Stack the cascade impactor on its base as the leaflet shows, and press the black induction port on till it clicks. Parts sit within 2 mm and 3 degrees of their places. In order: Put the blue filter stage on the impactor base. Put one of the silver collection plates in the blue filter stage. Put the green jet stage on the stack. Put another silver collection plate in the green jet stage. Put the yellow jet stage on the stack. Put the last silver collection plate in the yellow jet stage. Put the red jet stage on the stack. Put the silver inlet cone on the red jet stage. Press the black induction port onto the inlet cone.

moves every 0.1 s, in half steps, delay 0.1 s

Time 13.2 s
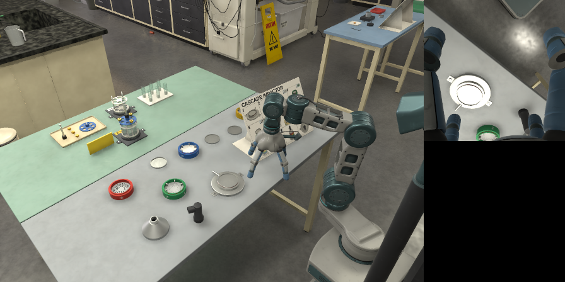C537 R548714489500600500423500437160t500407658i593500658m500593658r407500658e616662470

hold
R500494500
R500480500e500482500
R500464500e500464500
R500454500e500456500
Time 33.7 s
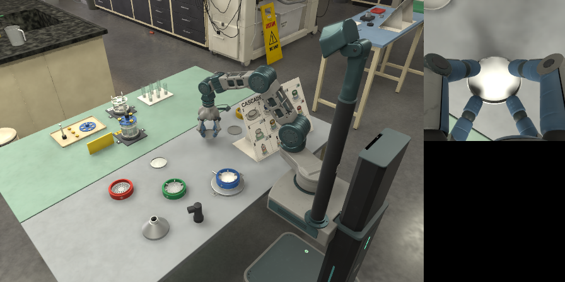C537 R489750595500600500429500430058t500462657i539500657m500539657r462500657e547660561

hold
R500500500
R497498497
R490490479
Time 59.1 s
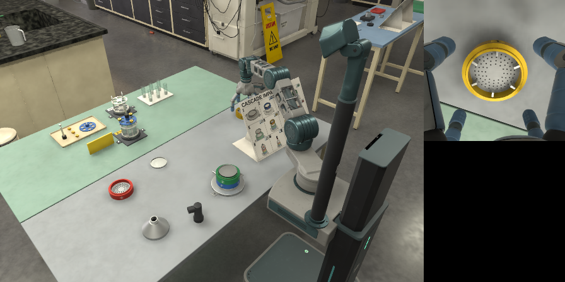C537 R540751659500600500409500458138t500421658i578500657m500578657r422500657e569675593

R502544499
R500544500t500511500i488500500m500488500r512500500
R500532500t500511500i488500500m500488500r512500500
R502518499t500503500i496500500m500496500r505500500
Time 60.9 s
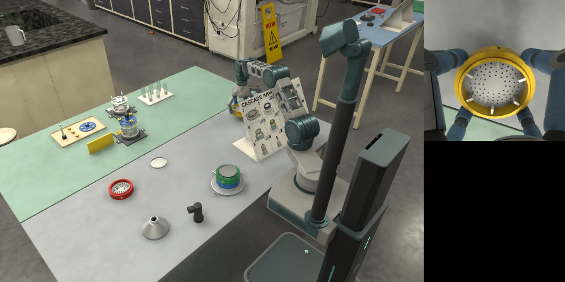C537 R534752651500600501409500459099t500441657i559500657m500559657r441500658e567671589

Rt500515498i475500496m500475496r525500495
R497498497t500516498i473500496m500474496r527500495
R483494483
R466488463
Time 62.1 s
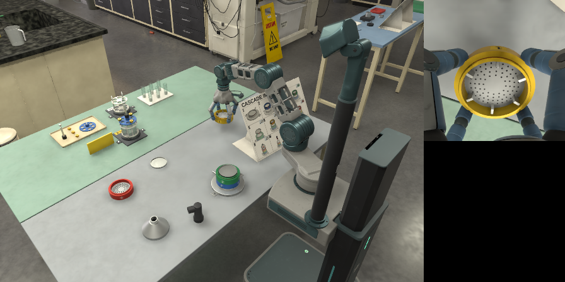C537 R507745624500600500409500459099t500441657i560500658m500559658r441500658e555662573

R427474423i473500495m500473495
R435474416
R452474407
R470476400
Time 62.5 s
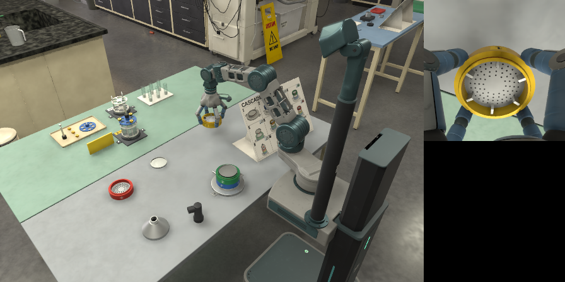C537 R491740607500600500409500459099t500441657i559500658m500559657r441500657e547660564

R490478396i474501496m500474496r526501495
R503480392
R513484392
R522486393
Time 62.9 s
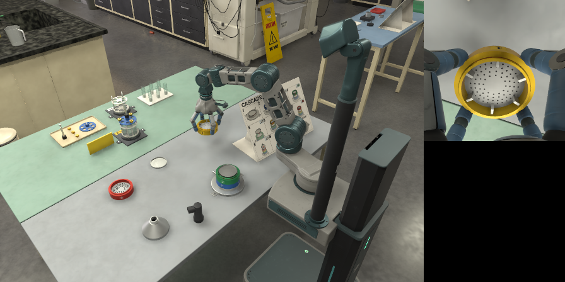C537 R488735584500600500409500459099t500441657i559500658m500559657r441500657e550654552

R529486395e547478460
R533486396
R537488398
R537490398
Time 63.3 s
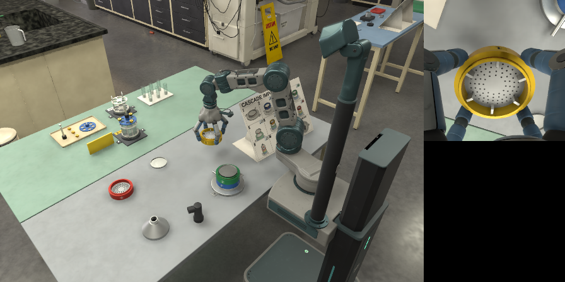C537 R493733561500600500409500459099t500441657i559500658m500559657r441500657e560648543

R538492397
R538492397
R538496397
R537500398
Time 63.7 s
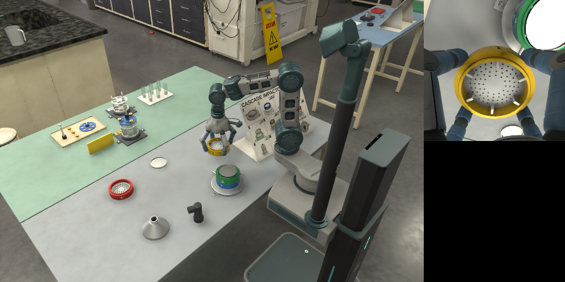C537 R502731539500600500409500459099t500441657i559500658m500559657r441500657e571646536

R535506408
R528510421500498500500
R520514444
R513514463
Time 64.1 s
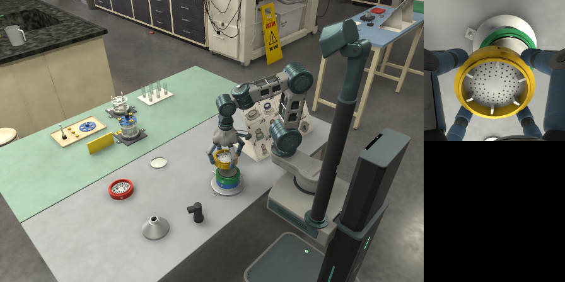C537 R509732519499600501409500458099t500441657i559500658m500559657r441500657e576646533

R507508484
R502500496
hold
hold
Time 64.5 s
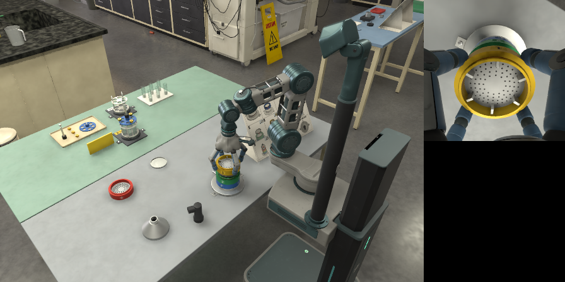C537 R511735514500600500409500458099t500441657i559500658m500559657r441500657e576646533

R500516500497500500500
R500532500
R500530503497500500500
R501518502
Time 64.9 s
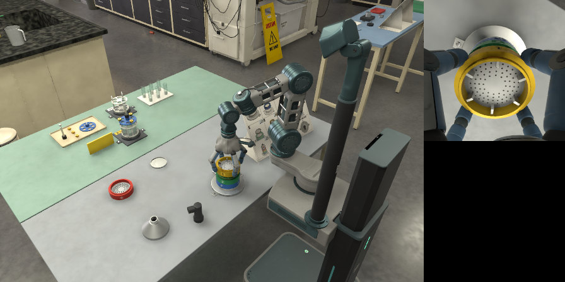C537 R511738514500600499409499458099t500441657i559500658m500559657r441500657e575646533

R501510502
R500508500
R499506498
R502504499
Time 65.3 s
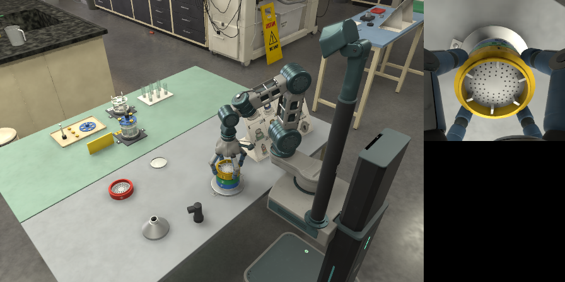C537 R511741515500600498409499458099t500441657i559500658m500559657r441500657e574646532

hold
Rt500515498i475501496m500475496r525501496
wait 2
R500500500t500507500i487501499m500488499r513501499
R500496500t500500501i500500501m500500501r501500500
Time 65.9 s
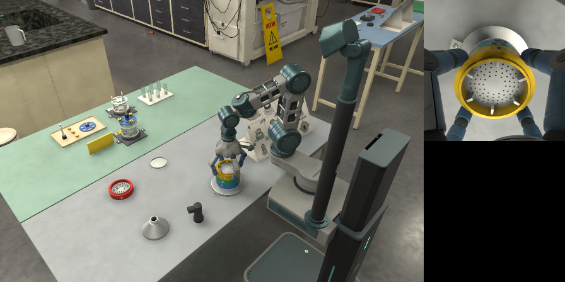C537 R511742514500600499409499458099t500441657i559500658m500559657r441500657e574646532

R500484500t500498500i502500500m500502500r498500500
R500470500t500496500i504500500m500504500r496500500
R500450500t500493500i506500500m500506500r493500500
R500440500t500494500i505500500
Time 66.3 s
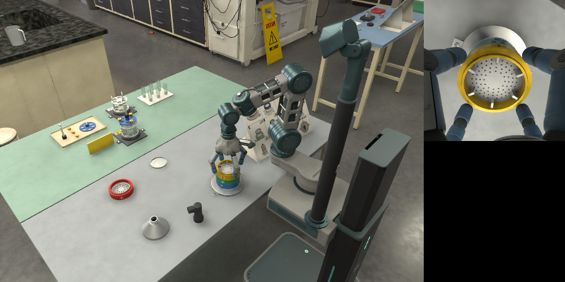C537 R511737514500600498409499458106t500438657i563500658m500562658r438500657e575646533

R500446500t500497500r496500500
R500460500
R500478500
hold
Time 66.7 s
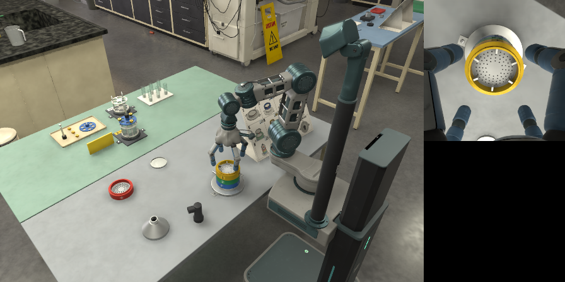C537 R511727514499600498409499458114t500433657i567500658m500567658r434500657e579646534

hold
hold
B499500503
B495500511
B490500522
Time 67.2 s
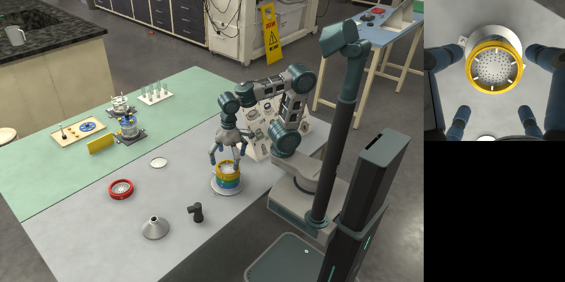C537 R511727514500600498409499458114t500433657i567500658m500567658r434500657e579646533

B484500534
B479499546
R500500497 B475499555
Rm500500499 B472498562
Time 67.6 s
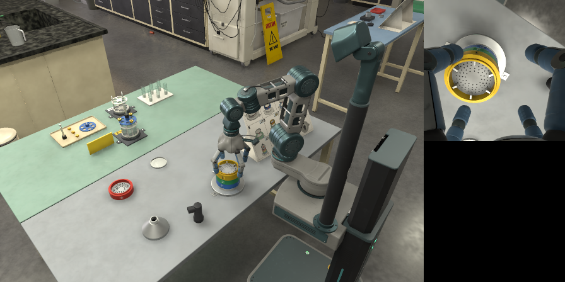C537 R514727500500600498414499449114t500433657i567500658m500567658r434500657e580646526

B469498568
B467498572
B465498574
B464497577
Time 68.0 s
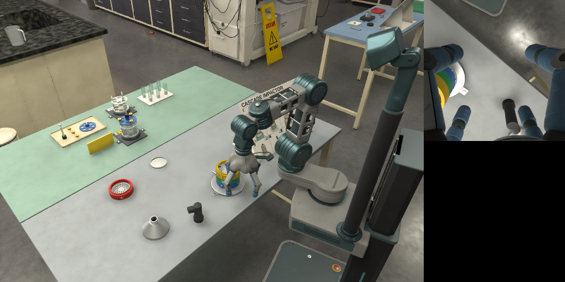C537 R524727471500600498426499433114t500433657i567500658m500567657r434500657e584646510

B465497576
B466497572
B468498566
B471498560
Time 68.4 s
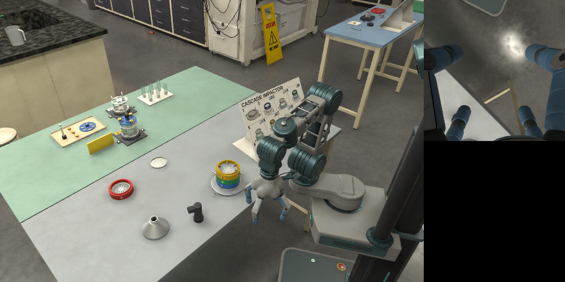C537 R544727441501600499444499417114t500433657i567500658m500567657r434500657e592646493

B475498554
B479499545
B483499533
B488499523
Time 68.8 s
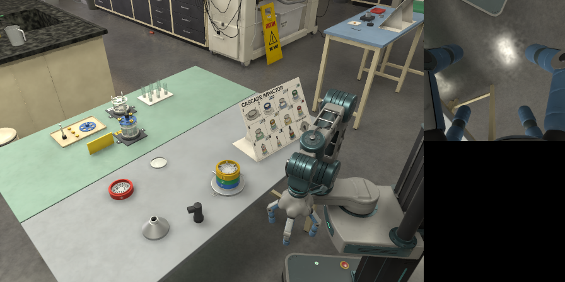C537 R562727423501600499459499409114t500433657i567500658m500567657r434500657e601646482

B494499513
R497500503 B501499506
B510499508
B521500516
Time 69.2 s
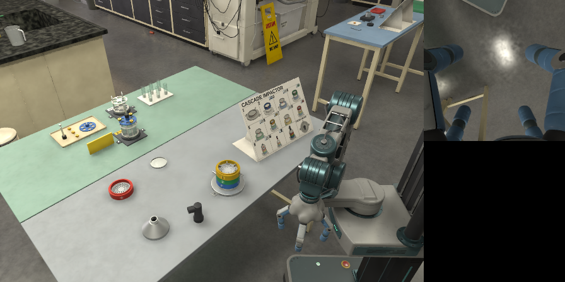C537 R568727419501600499463499407114t500433657i567500658m500567657r434500657e604646480

B531500527
B540501534
B548502540
R499500498 B555502545
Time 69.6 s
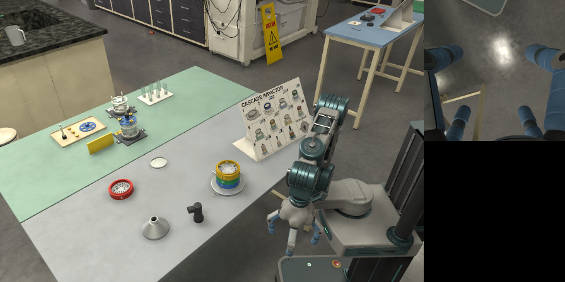C537 R558727414501600499469499405114t500433657i567500658m500567657r434500657e590646477

B560503548
B563503551
R502500499 B565503551
B566503550
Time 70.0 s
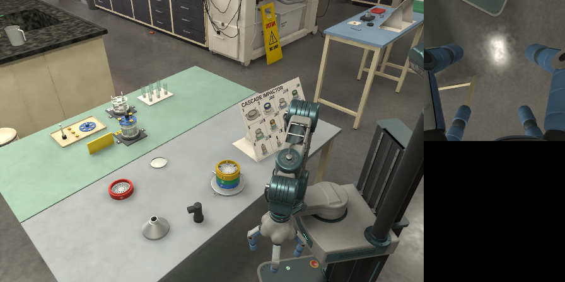C537 R541727400501600499483499401114t500433657i567500658m500567657r434500657e564646467

B564503550
B560503547
B555503543
B549503537
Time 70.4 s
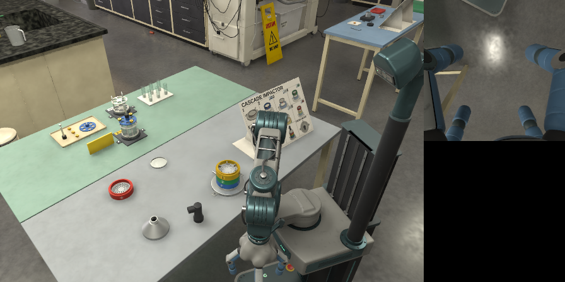C537 R525727382501600499498499400114t500433657i567500658m500567657r434500657e538646452

B541502529
R501500502 B531501521
B521501514
R500498503 B511501507
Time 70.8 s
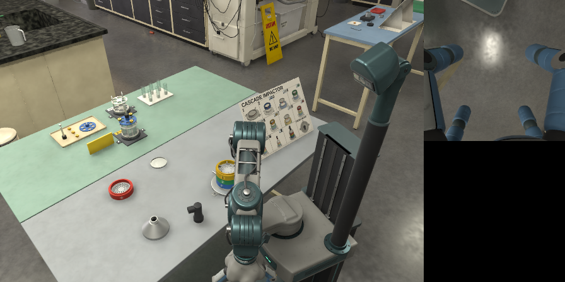C537 R516727369502600499508499400114t500433657i567500658m500567657r434500657e522646440

hold
hold
hold
hold
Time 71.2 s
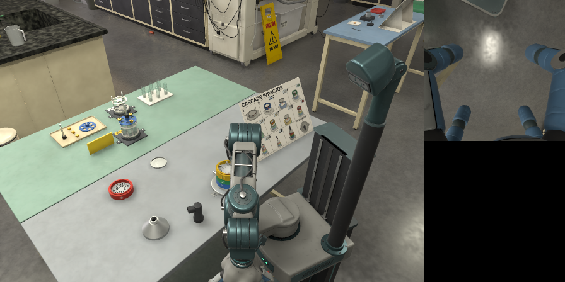C537 R514726368501600499509499400114t500433657i567500658m500567657r434500657e519646438

R495482510500502500500 B500500500
R489466525
R474468550500504500500
R463478574500506500500
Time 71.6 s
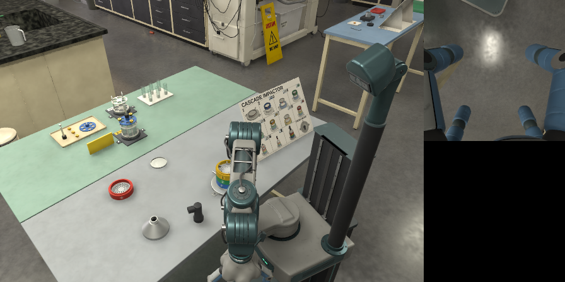C537 R513723370501600499508499400114t500433657i567500658m500567657r434500657e519646442

R456490587500508500500
R454500594502508499500
R454508594503508500500
R454512594501510502500
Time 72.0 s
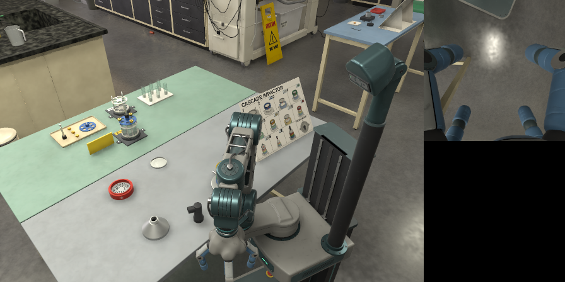C537 R504720388502600498503498400114t500433657i567500658m500567657r434500657e522649458

R454514594501510502500
R452514595503510500500
R453516593503510500500
R453516593501512502500
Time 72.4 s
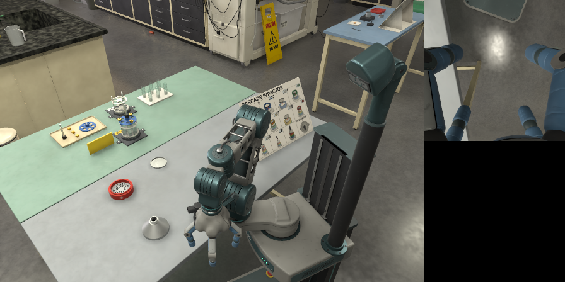C537 R494723408501600499496499400114t500433657i567500658m500567657r434500657e529652471

R454516594501512502500
R454514594501512502500
R453514593501512502500
R453516593503512500500
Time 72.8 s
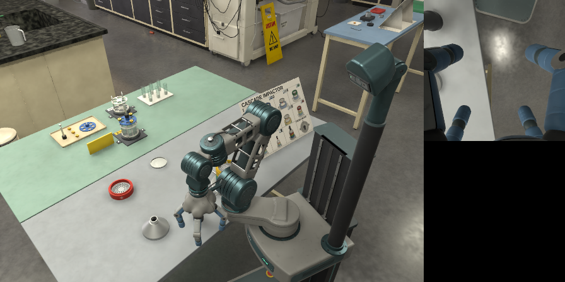C537 R484727429501600498488499401114t500433657i567500658m500567657r434500657e538652475

R453516593503512500500
R451516594501512502500
R451516594501512502500
R451514594503512503500
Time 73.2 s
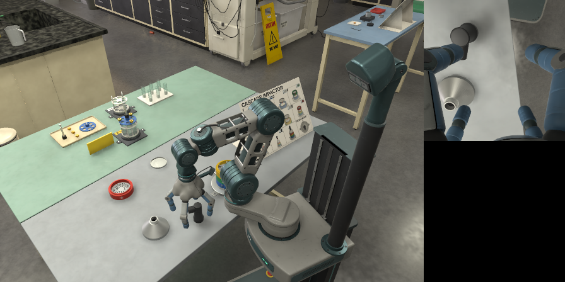C537 R474730449502600498479499402114t500433657i567500658m500567657r434500657e539649473

R453516593503512503500
R453516593501512502500
R451516594501514502500
R448516594503514503500
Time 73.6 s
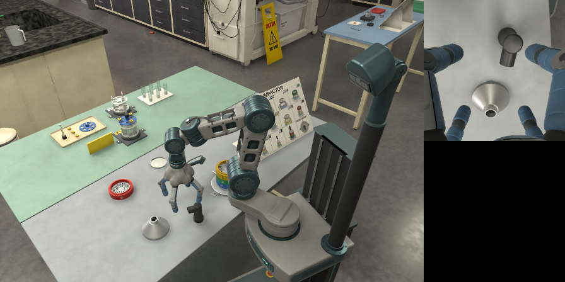C537 R464734469501600498471499404114t500433657i567500658m500567657r434500657e531646473

R450516592503512503500
R451516594503512500500
R451516594503512500500
R451516594501512502500
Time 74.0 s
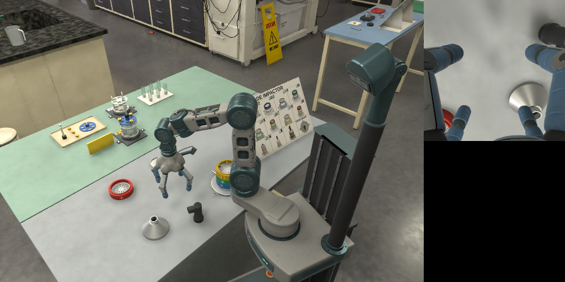C537 R453737489501600499462499407114t500433657i567500658m500567657r434500657e518646477

R451516594503510503500
R450516592503510503500
R450516592501510502500
R450516592501510502500
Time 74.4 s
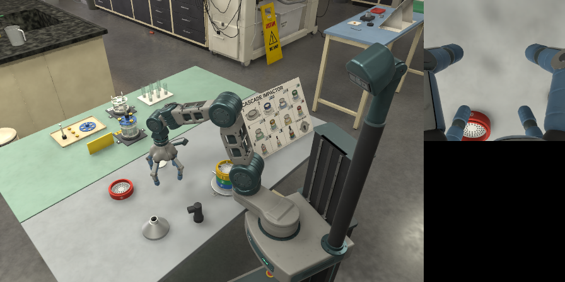C537 R443740510501600499455499411114t500433657i567500658m500567657r434500657e505650486

R450518592501510502500
R451520591501510502500
R450524589504510502500
R449528588504508502500
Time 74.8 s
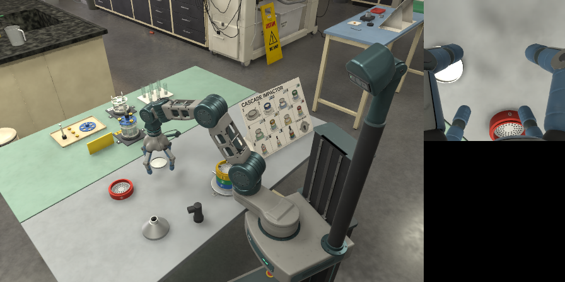C537 R433744530501600498448499414114t500433657i567500658m500567657r434500657e493659497

R454534578501506502500
R462538566501506502500
R474536543
R483530520503502503500
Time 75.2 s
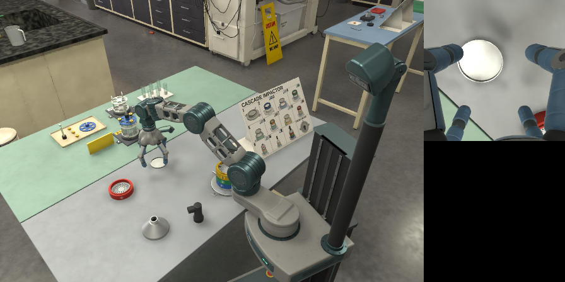C537 R424751548501600499444500417114t500433657i567500658m500567657r434500657e482673508

R491518505
hold
hold
hold
